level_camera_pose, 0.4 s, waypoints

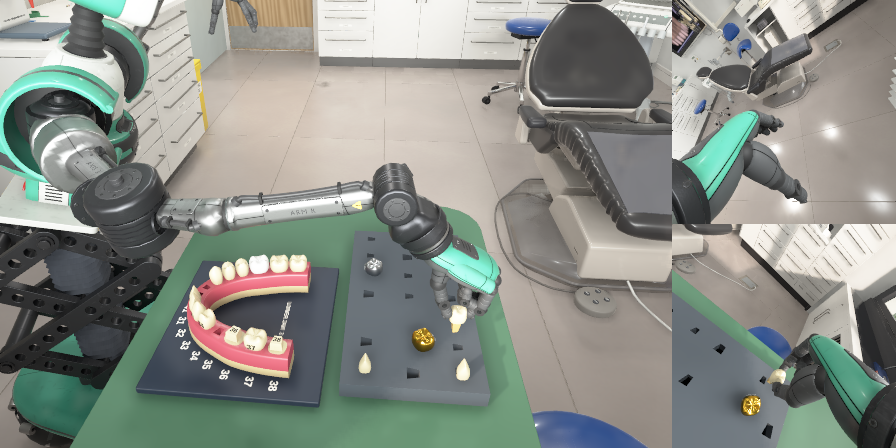R 171 482 514, 0 100 -1, 100 0 0, 8, tips 15 30 124, 15 62 125, 7 44 65, -10 41 58, -21 41 53. L -292 306 1470, 0 100 0, -97 0 -22, 96, tips 15 12 123, 21 -106 124, 4 -106 125, -13 -107 122, -28 -104 102. Base. Camera 584, 0 55 84, 100 1 0
R543621379500600499600500500008t500500500i500500500m500500500r500500500l500500500 L427576618500600500403500478096t500500500i500500500m500500500r500500500l500500500 B500500500

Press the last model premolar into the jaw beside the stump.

R520611379499600500596501529000t502521493i503480493m500501497r500500499l500500499 L427576617500600500403500478096
